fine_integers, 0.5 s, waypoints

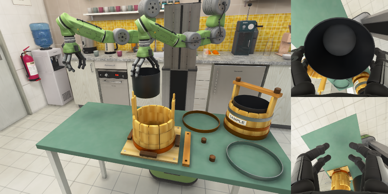R 393 -589 1118, 0 0 -100, -95 32 0, 49, tips 18 -33 146, 18 32 146, -18 32 146, -18 -32 146. L 344 -168 1092, 0 1 -100, -86 51 1, 126, tips 18 88 137, 18 -88 137, -18 -88 137, -18 88 138. Base. Camera 1226 66 1370, -87 -24 -43, -25 97 -4
39296,-58931,111843,-18258,25510,21,4912,1839,-3273,14607,1842,3238,14607,-1842,3221,14600,-1842,-3234,14639,34380,-16842,109168,-15589,27253,146,12610,1846,8793,13742,1842,-8794,13741,-1842,-8813,13730,-1842,8776,13789,0,0,0

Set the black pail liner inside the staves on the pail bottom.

39332,-58806,111950,-18224,25552,36,4949,1838,-3245,14612,1842,3235,14611,-1842,3218,14602,-1842,-3258,14640,43684,-8321,109586,-12327,28917,-40,12610,1877,8058,14109,1842,-7438,14386,-1842,-7815,14228,-1842,7308,14471,-1,-7,1
